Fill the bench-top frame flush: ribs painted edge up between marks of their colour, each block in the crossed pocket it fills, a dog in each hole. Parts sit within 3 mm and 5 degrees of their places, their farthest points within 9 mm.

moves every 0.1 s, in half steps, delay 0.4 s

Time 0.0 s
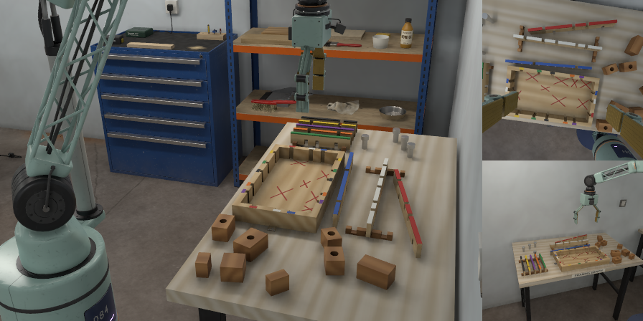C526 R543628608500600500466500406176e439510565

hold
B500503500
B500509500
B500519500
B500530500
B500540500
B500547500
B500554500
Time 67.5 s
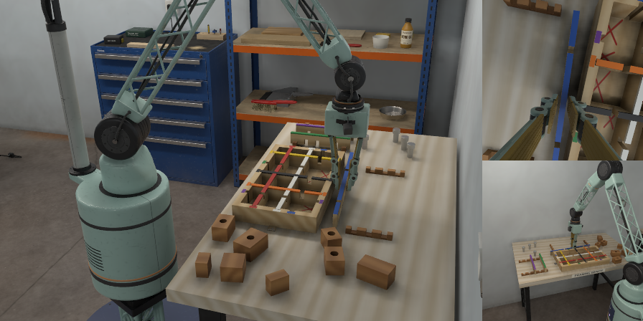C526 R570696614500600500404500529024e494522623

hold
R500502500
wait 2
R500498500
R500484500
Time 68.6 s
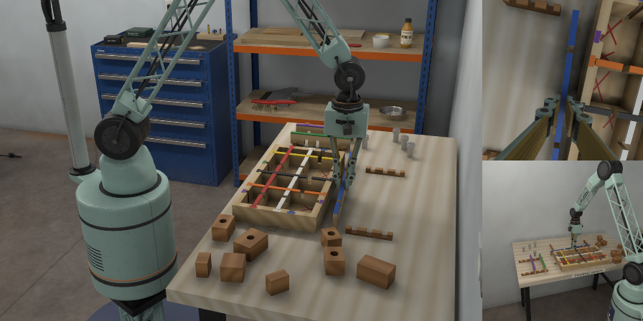C526 R570696614500600500404500529011e494521623

R411458506501508502500
R396484507501508502500
R406510505
R425522505
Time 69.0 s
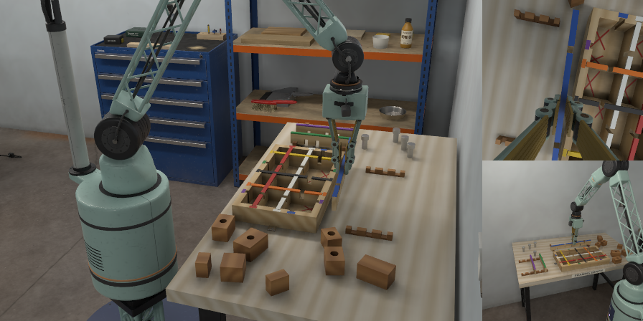C526 R568681614501600500404501530011e483514625

R458528502500500506500
R482526502
R496514501
R498506501
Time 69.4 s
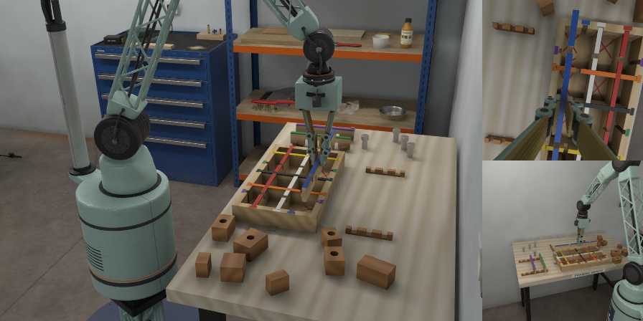C526 R549676616503600500406503534011e466506626

hold
hold
hold
R500502500
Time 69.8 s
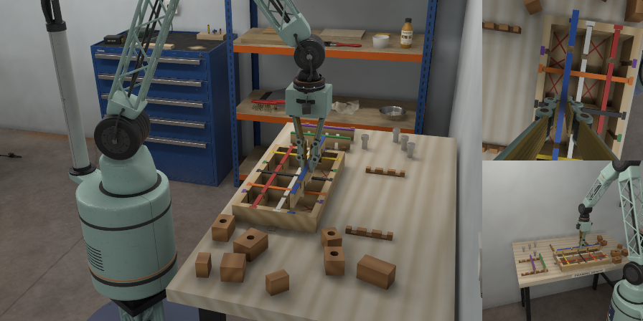C526 R543681616500600500406500534011e467507626

R500506500502500499500
R500508500
R500510500
R500510500
R500512500
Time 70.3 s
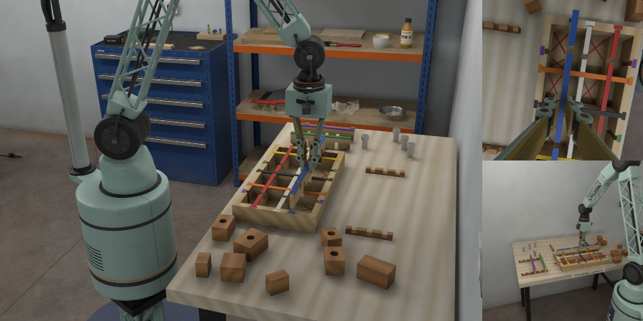C526 R543681616500600500406500534011e467507626

R500510500
R500510500
R500510500
R500512500
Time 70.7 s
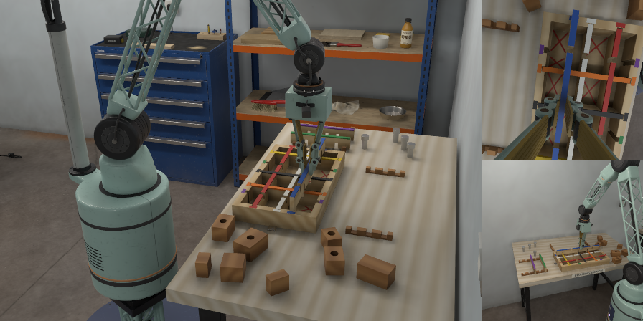C526 R543683616500600501406500534011e469508626

R500512500
R500510500
R500510500
R500510500
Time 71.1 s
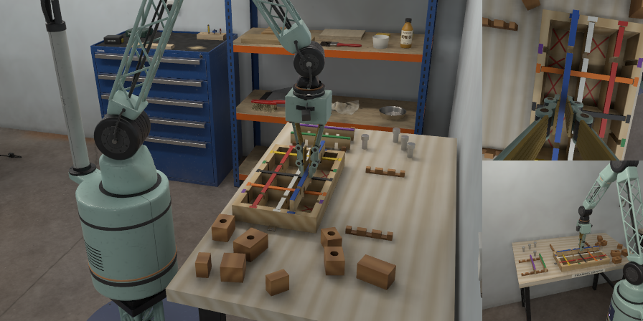C526 R543686616500600501406500534011e470508625

R500512500
R500510500
R500510500
R500510500
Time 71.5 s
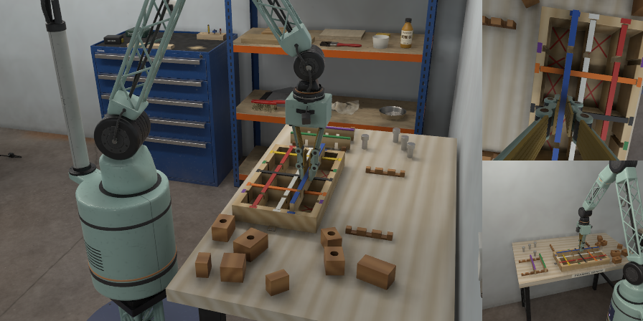C526 R543688616500600501406500534011e473509625

R500512500
R500512500
R500510500
R500510500
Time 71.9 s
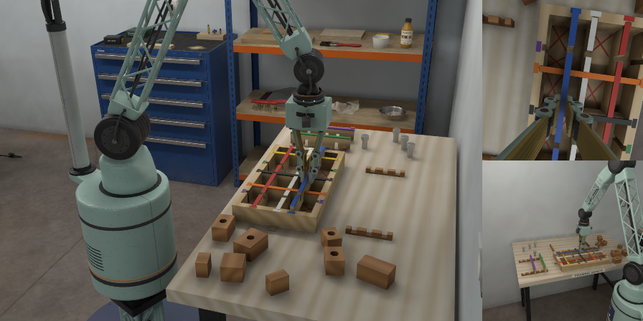C526 R543691616500600501406500534011e475510625

R500512500
R500510500
R500506500
hold
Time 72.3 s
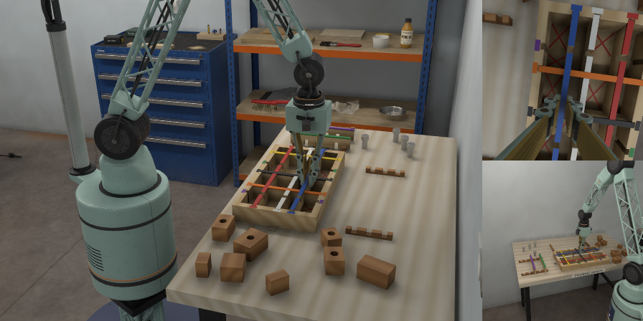C526 R543693616500600501406500534011e477511625

hold
R500500500
hold
hold
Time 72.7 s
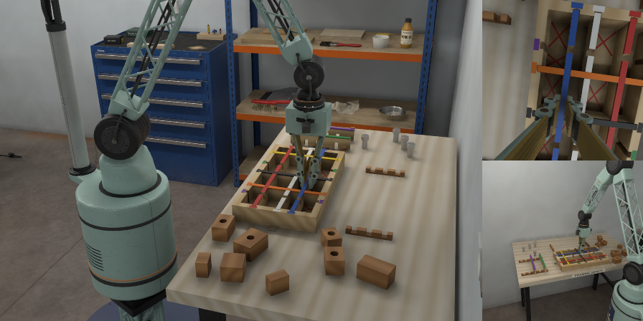C526 R543695616500600500406500534011e478512624

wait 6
R500500500500500500513
hold
hold
hold
R500498500
R500488500
R501472502
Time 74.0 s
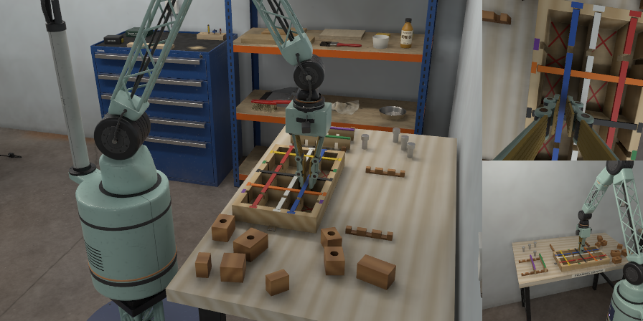C526 R543695616500600501406500534019e478512624

R503450516500496500500
R508436533500492500500
R513442566498482501500
R521462595500470500500
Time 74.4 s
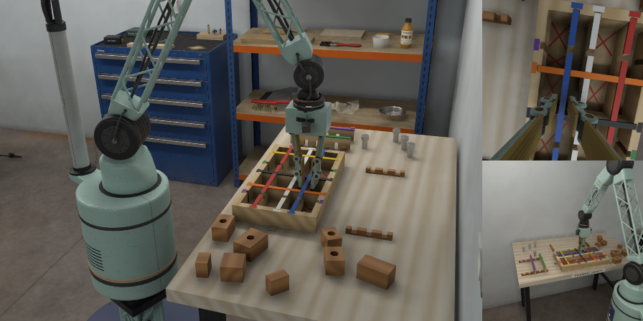C526 R543694616500600501406500534024e477512624

R527484618501458502500
R529496623501450502500
R528502626503444501500
R528502626504440501500
